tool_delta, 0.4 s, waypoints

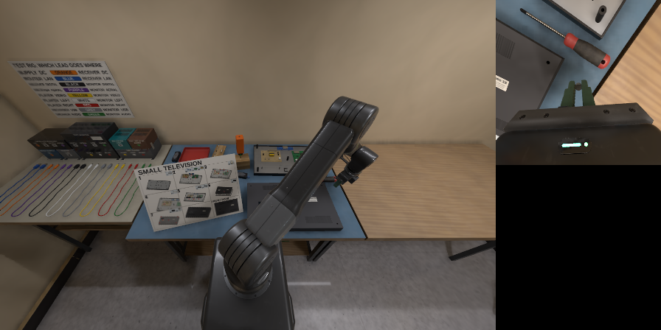R 479 702 555, -10 99 14, 82 0 58, 12. Base. Head 0 45. Camera 757, 0 71 71, 100 0 0

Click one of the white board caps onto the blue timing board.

R649522504495500528488 B500500500
